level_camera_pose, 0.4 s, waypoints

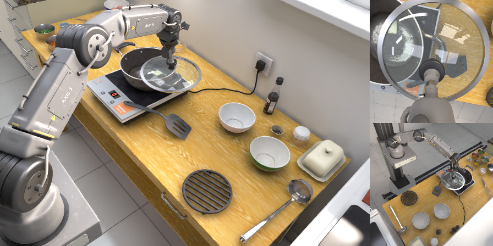R 2 655 967, 11 97 20, 92 -2 -40, 0. Base. Camera 896, 6 71 70, 100 -8 0
R501664492511597520592498460000 B500500500

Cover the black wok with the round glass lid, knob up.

R500663492512597521592498460000 B497604501
